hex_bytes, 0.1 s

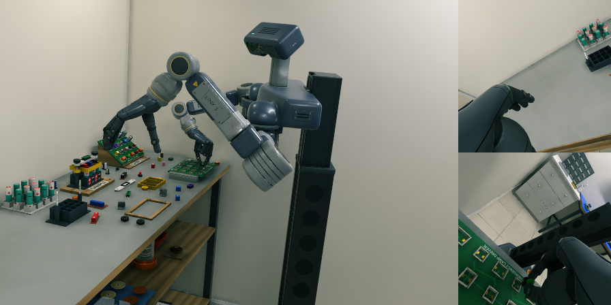R -60 582 1975, 0 97 -23, 97 -6 -24, 0, tips 15 36 124, 16 57 125, 7 45 62, -10 43 56, -22 42 50. L -208 320 1172, 0 100 0, 100 0 -5, 96, tips 15 12 123, 21 -106 124, 4 -106 125, -13 -107 122, -28 -104 102. Base. Camera 650, 2 26 97, 100 -9 0

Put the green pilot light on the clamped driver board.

80F7FC83E800800800FFF8008008008008008008008008008008008008008008007FF8047FF800800800000800800800800800800800800800800800800800800800800800800
